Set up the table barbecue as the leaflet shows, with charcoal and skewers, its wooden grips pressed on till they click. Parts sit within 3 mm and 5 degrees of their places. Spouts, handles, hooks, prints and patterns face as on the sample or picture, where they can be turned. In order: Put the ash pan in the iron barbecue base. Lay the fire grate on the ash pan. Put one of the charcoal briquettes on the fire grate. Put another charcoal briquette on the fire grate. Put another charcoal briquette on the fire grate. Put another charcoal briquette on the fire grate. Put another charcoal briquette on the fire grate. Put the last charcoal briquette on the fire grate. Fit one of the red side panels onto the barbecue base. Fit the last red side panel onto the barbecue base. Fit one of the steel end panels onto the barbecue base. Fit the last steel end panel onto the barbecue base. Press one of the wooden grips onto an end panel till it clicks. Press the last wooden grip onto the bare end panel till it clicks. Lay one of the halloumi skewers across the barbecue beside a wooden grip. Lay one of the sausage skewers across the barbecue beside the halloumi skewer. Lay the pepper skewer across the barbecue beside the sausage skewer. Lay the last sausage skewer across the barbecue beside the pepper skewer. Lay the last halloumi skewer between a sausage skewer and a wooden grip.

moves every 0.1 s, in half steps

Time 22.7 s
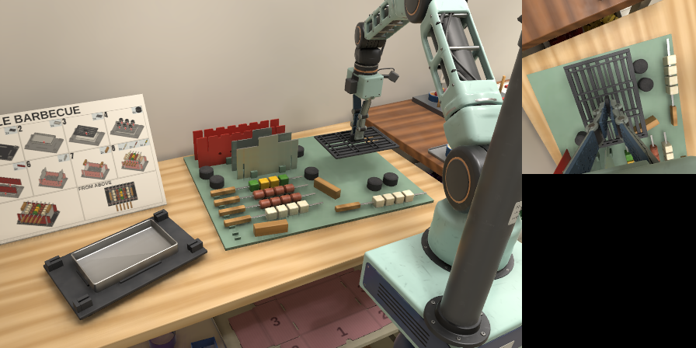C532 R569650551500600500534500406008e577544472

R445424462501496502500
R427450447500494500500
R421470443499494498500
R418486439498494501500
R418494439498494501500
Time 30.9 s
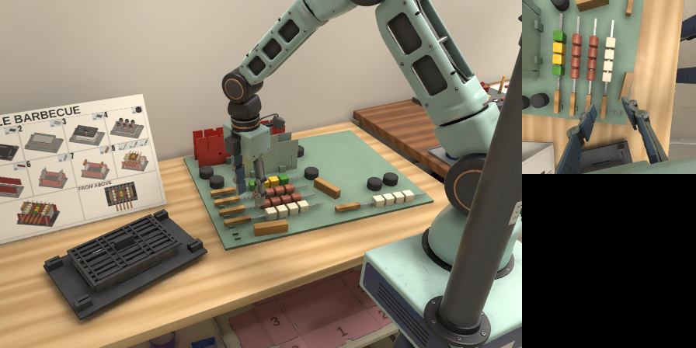C532 R494658481505600505566500425058e542529439

R591500545
R591500545503498497500
R594500546
R594500546501500497500
R592502547501500497500
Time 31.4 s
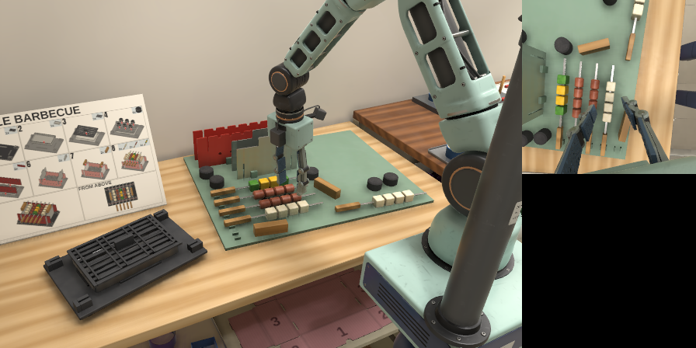C532 R520658494507600507567500425058e554525443

R592502547502500495500
R592500547
R590500545e532498512
R591500545501500497500
R592500547503500497500
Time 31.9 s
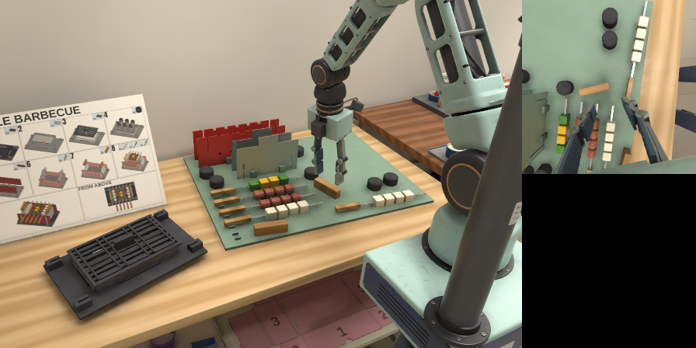C532 R543658505509599508567500425058e564524447

R595500548503500497500
R594502546
R592502547503498497500
R592504547
R591506545
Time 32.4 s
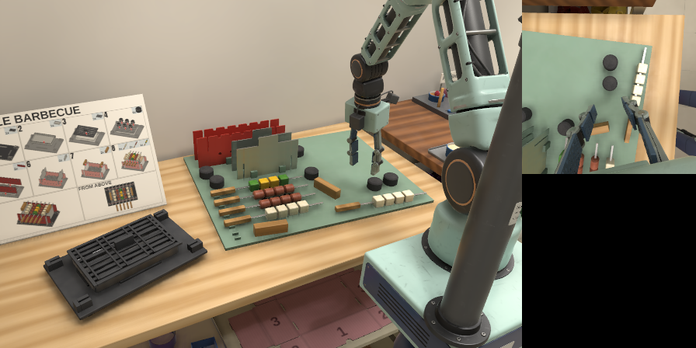C532 R571659519511599510568500426058e575526453

R592510547501500497500
R582516542503500497500
R571520535
R546522522
R523522511
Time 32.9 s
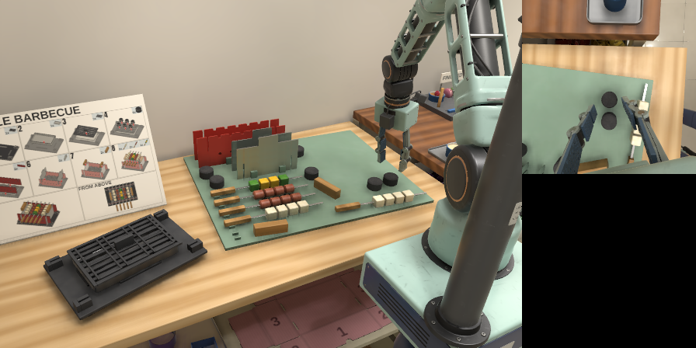C532 R592663530512599511567500426058e584531461

R505512502
hold
R500500500
hold
R500502500
R499512498
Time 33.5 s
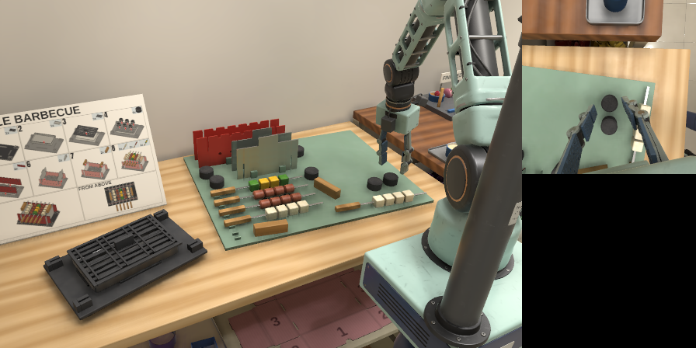C532 R593665530513599511567500426058e585532462

R499524498
R500534500
R501540502
R500536500
R498526501
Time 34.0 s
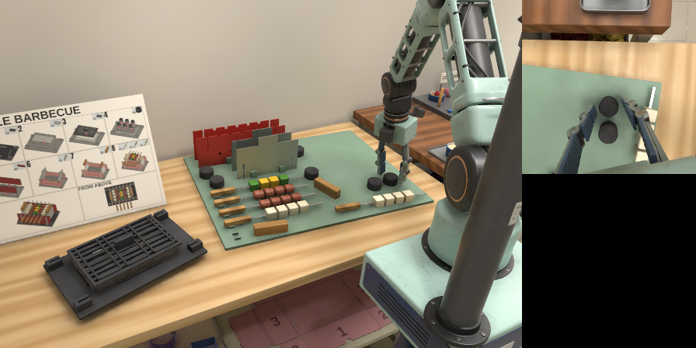C532 R593674530513599511567500426058e584537467

R499514498
R500504500
hold
R500498500502500499477
R500500500
